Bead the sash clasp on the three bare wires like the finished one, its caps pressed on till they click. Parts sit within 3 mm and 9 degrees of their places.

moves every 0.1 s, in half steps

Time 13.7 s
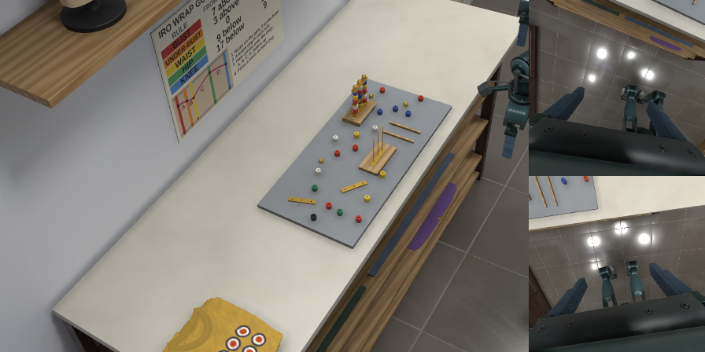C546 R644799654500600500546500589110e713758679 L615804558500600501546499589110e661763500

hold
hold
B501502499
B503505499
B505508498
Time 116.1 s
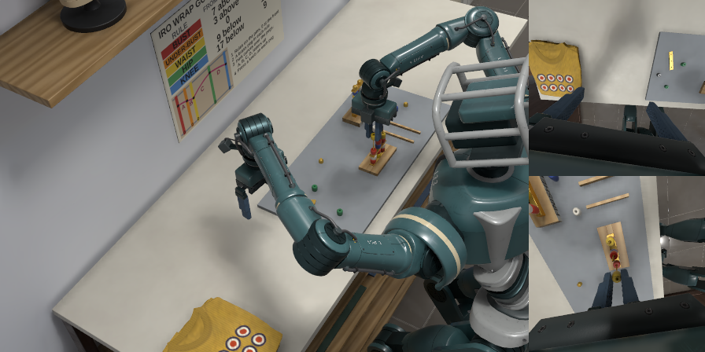C546 R538842606500600500583500444016e606777635 L468804522501600501568499574110e498763454

hold
hold
R500528500
R500552500
R500554500e491514505
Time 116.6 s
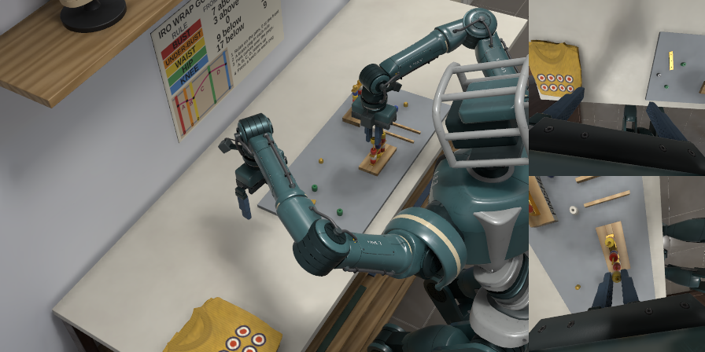C546 R538847606500600500583500444016e605780636 L468804522501600501568499574110e498763454

R500534500
R500514500
R502506499
hold
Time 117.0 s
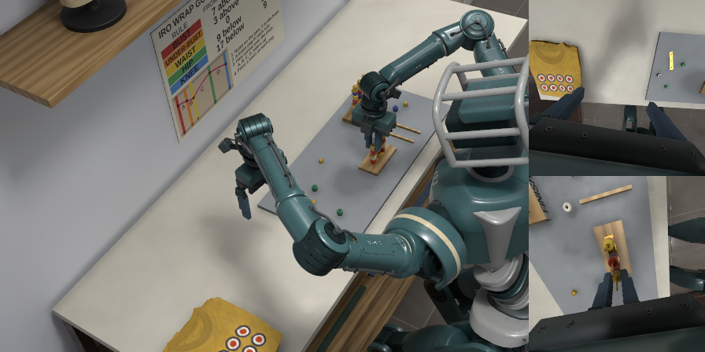C546 R538852606500600500583500444016e604781636 L468804522501600501568499574110e498763454

R500500500
R500500500500500500515
hold
hold
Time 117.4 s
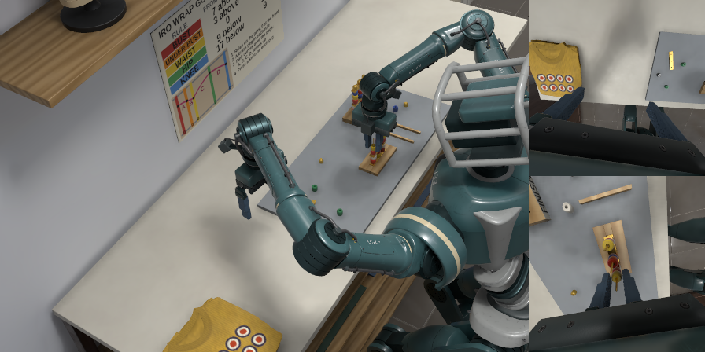C546 R538852606500600500583500444025e604781636 L468804522501600501568499574110e498763454

hold
R500494500
R500468500
R502438506
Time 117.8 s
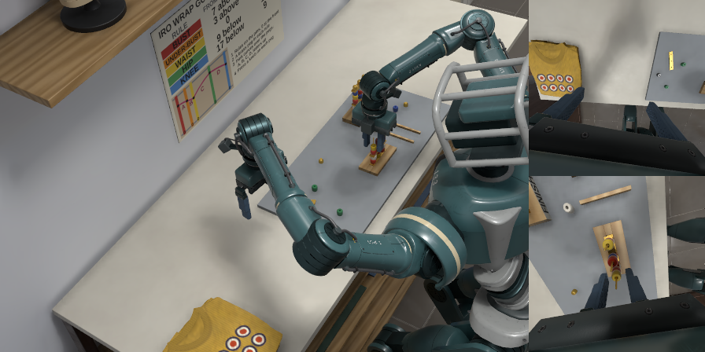C546 R538849606500600500583500444031e605780636 L468804522501600501568499574110e498763454

R511432528
R521444556
R531470582
R538492597e560516519
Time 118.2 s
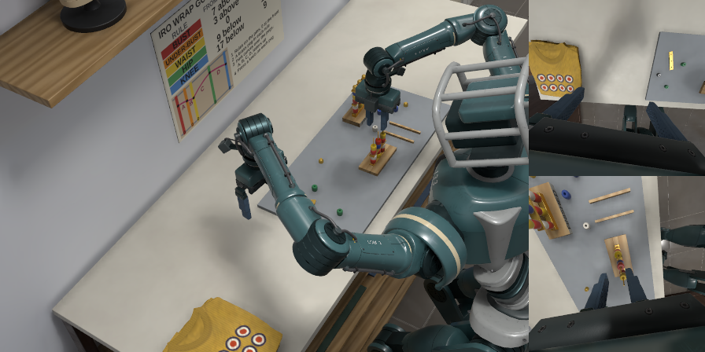C546 R542838616500600500583500444031e613778637 L468804522501600501568499574110e498763454

R540508605e560522517
R540514605e555524515
R540522603
R538528599
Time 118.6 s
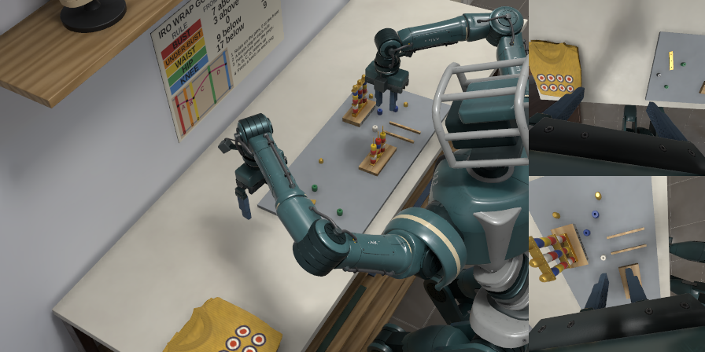C546 R550841638500600500583500444031e625784640 L468804522501600501568499574110e498764454

R537538595
R536548591
R531562582
R525572568e513530509
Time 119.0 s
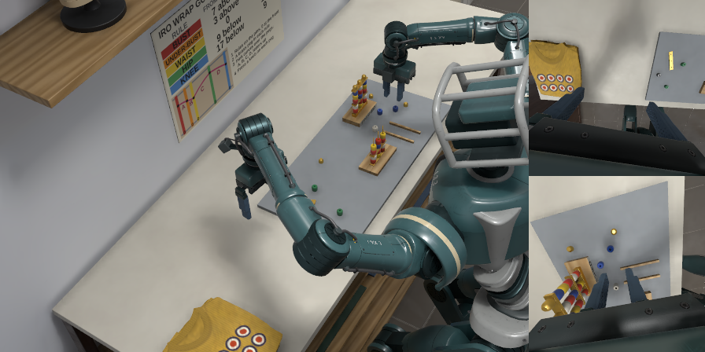C546 R558850656500600500583500444031e631791643 L468804522501600501568499574110e498764454

R517568543e506522506
R508554520
R502530506
R499512502
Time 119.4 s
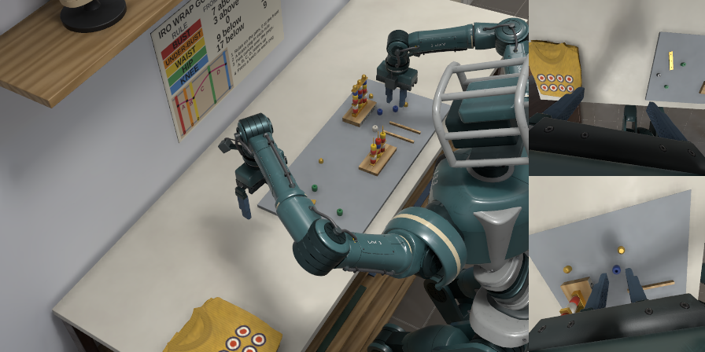C546 R560862662500600500583500444031e632795644 L468804522501600501568499574110e498763454

hold
hold
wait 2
R500518500
R500534500
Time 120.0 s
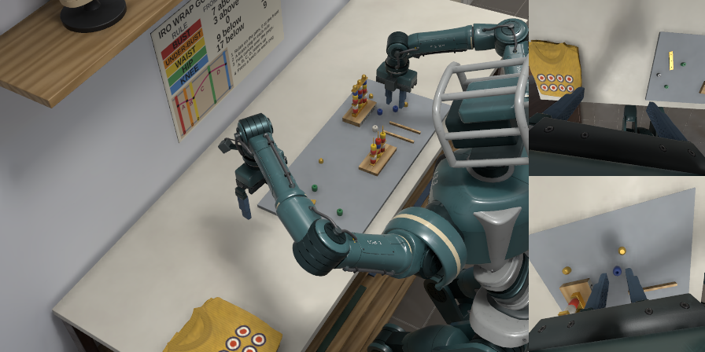C546 R560864662500600500583500444031e631796644 L468804521501600501568499574110e498763454

R500534500
R500520500
hold
hold
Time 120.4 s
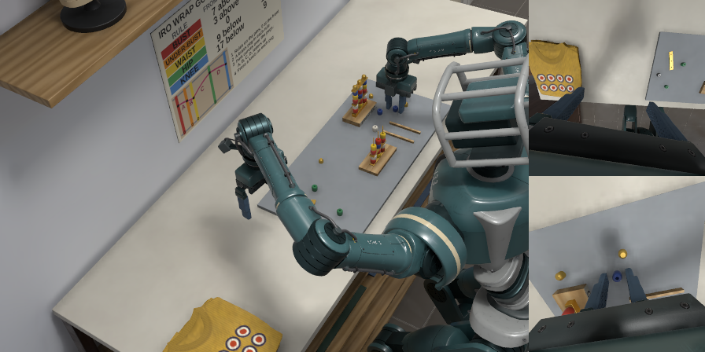C546 R560868662500600500583500444031e631797645 L468804522501600501568499574110e498763454

hold
R500500500500500500469
hold
hold
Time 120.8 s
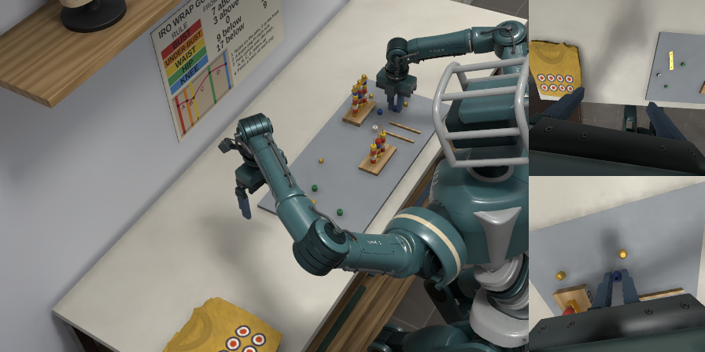C546 R560868663500600500583500444017e631797645 L468804522501600501568499574110e498763454

hold
hold
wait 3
R500468492
R497436482
